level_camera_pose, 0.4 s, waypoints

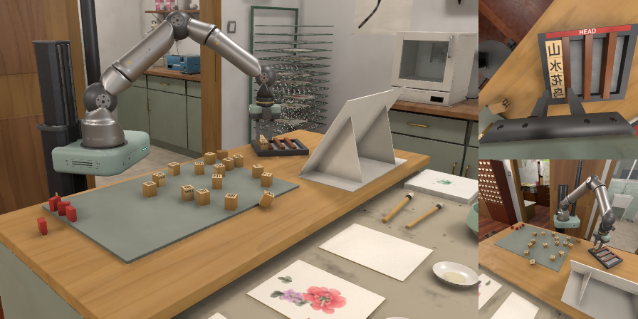R 97 403 1544, 0 100 0, 99 0 14, 35. Base. Camera 468, 0 30 95, 100 -1 0
R524601636500600500599500514035 B500500500

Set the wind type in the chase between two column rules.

R519596622500600500599500514035
